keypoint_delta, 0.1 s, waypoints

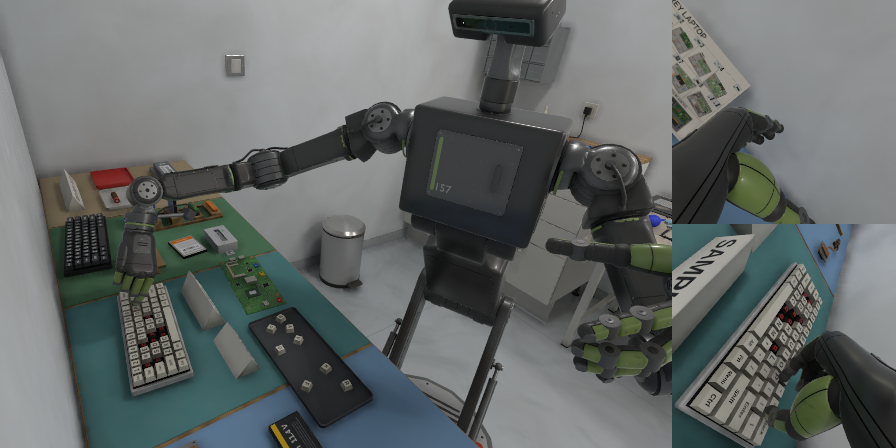R -397 579 716, -37 93 -8, 49 12 -86, 17, tips 15 25 125, 15 70 126, 6 44 74, -10 40 66, -21 39 59. L 228 200 294, -96 17 22, 20 -14 97, 96, tips 15 12 123, 21 -106 124, 4 -106 125, -13 -107 122, -28 -104 102. Base. Camera 633, 4 46 89, 100 -8 0

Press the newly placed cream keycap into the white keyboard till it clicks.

R500506500502500496498499503t500500500i500500500m500500500r500500500l500500501 L501500500499500500499500500 B500500500
